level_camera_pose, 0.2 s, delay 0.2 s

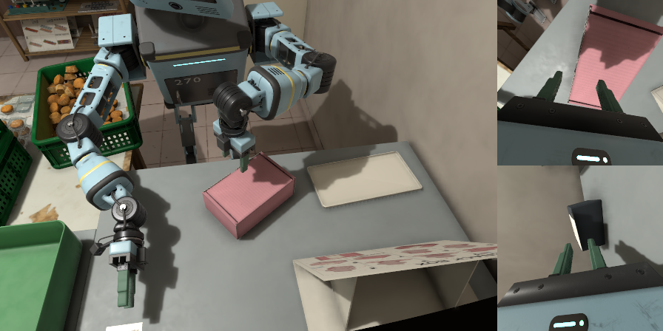R -288 726 226, 13 20 -97, -3 98 20, 30. L -54 666 587, -3 100 3, 68 4 -73, 65. Base. Camera 808, -2 76 65, 100 2 0
R428682307513520403497598520030 L486667397497600503568504427065 B500500500

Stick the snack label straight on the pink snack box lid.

R429681301511521403497598520030 L487667397
